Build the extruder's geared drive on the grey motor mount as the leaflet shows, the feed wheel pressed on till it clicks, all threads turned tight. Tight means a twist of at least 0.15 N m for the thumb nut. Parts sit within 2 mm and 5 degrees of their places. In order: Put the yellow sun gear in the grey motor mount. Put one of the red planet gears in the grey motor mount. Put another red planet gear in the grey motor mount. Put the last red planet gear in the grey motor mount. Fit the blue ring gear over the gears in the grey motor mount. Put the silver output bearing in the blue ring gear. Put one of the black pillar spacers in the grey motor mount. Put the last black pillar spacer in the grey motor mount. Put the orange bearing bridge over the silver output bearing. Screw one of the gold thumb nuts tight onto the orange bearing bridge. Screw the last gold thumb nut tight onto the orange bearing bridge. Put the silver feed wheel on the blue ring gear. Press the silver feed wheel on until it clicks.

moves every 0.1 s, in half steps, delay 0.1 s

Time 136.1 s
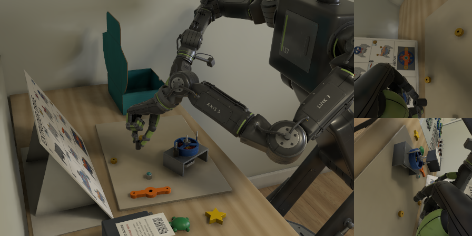C528 R503651561447584488522500403057t515498624i515596626m506543574r490540566l479539559e542593660 L485649500476593471578501438004t515468624i516443625m506456567r490459559l479460554e574625455

L589460540501504497500
L592466541499506498500
L593470543499506498500
L591478542501506497500
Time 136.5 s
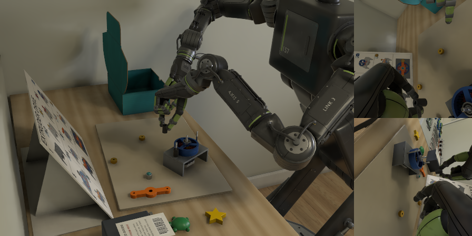C528 R503651561447584488522500403057t515498624i515596626m506543574r490540566l479539559e542593660 L502641508475593471576501435004t515468624i516443625m506456567r490459559l479460554e577627453

L586490538
L572504532500504500500
L557518526500504500500
L535526514
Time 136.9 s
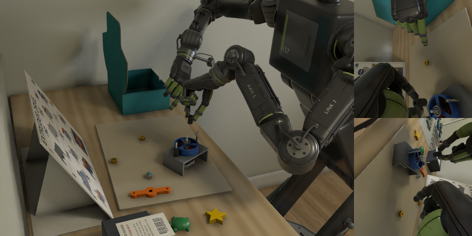C528 R503651561447584488522500403057t515498624i515596626m506543574r490540566l479539559e542593660 L519639517474593472574501433004t515468624i516443625m506456567r490459559l479460554e580630454

L518528505
L506518501
L502506499
L502498499500502500500
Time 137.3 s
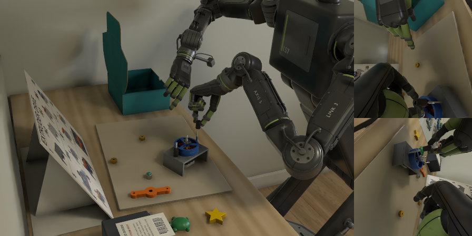C528 R503651561447584488522500403057t515498624i515596626m506543574r490540566l479539559e542593660 L524645519474593473574500432004t515468624i516443625m506456567r490459559l479460554e583633454

hold
hold
L501502497497500499500t501493498i501505499l500500499
L499508498493500497500
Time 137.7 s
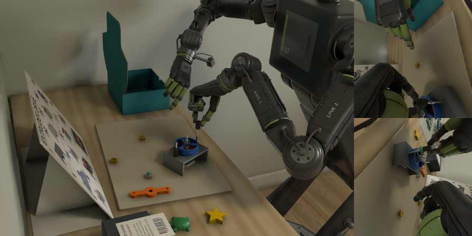C528 R503651561447584488522500403057t515498624i515596626m506543574r490540566l479539559e542593660 L524645519474593473573500432004t515468624i516443625m506456567r490459559l479460554e583633454

L500508500
L502506499
L503506498
L503506498i501507498
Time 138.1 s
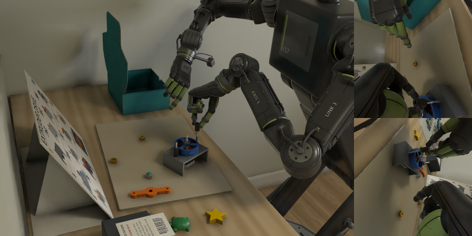C528 R503651561447584488522500403057t515498624i515596626m506543574r490540566l479539559e542593660 L523647519476592470573497432003t515467624i516442626m506456567r490459559l478460553e583633455

L503512498
L502516499
L502518499
L502518499
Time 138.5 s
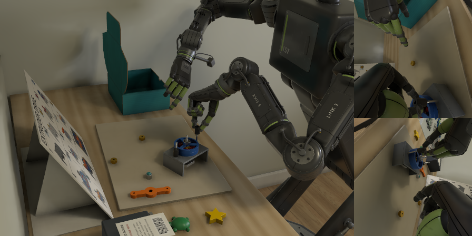C528 R503651561447584488522500403057t515498624i515596626m506543574r490540566l479539559e542593660 L523649519476592470573497432003t515467624i516442626m506456566r490459559l478460553e584634455

L503518498
L503518498
L502518499
L502518499
